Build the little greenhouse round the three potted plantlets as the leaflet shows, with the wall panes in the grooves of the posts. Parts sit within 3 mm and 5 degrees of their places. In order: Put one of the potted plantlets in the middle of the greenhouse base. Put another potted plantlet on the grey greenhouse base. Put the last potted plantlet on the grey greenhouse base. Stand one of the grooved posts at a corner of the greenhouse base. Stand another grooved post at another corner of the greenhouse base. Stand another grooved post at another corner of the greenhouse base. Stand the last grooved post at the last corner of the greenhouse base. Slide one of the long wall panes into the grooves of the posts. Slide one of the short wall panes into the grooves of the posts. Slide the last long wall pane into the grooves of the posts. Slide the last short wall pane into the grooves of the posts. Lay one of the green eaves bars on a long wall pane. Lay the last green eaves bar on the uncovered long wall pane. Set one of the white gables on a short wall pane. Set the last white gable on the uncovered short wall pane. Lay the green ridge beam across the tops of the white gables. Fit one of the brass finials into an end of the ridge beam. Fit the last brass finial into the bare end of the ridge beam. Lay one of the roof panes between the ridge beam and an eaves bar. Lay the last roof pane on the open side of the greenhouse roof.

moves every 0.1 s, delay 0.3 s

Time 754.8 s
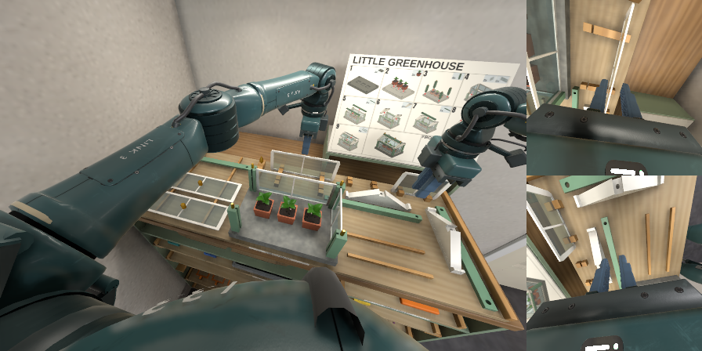C544 R598590330499600499473499404018e623523260 L532590377500600504527496596024e478537324

L500519500
L500514500
L500507500
hold
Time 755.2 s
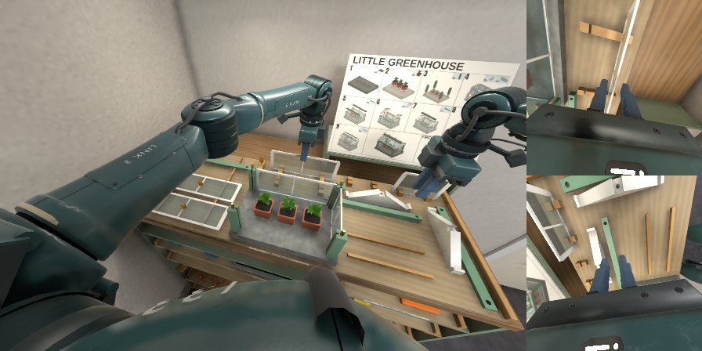C544 R598590330499600499473499404018e623523260 L532598377500600504527496596024e477541324

hold
hold
L500500500500500501476
hold
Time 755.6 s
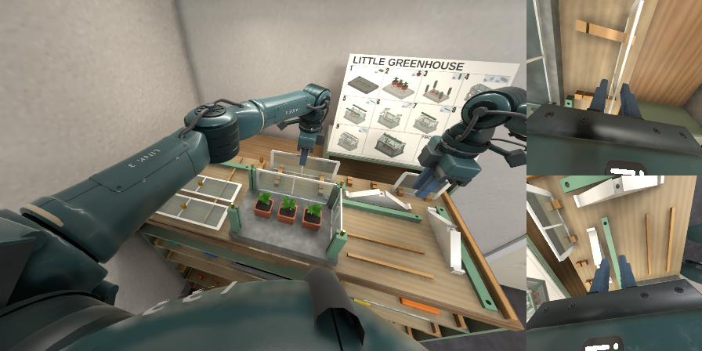C544 R598590330499600499473499404018e623523260 L532602377500600504528496596024e478543323

L501500500500500500500
hold
L500500500
hold
